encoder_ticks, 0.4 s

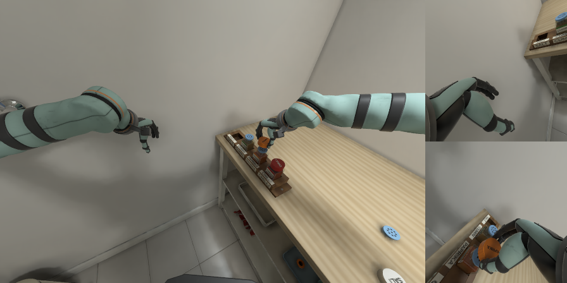R joints 109 68 -100 105 -112 48 -150, 561 -155 140, 0 0 -100, 89 45 0, 39, tips 13 9 104, 18 61 105, 3 61 105. L joints 75 80 -51 125 95 -95 94, 490 234 177, 0 0 -100, -100 0 0, 57, tips 13 -5 105, 18 -74 106, 3 -74 105. Torso joints 227. Base. Camera 158 7 497, 73 5 -68, 6 -100 -1
3288,2817,905,3246,773,2599,339,39,13,9,104,18,61,105,3,61,105,2904,2956,1463,3473,3129,971,3117,57,13,-5,105,18,-74,106,3,-74,105,227,0,0,2048

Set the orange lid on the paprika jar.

3275,2814,903,3245,759,2588,351,23,13,26,102,17,52,103,4,53,103,2905,2955,1463,3472,3129,970,3116,57,13,-5,105,18,-74,105,3,-75,105,227,0,0,2048
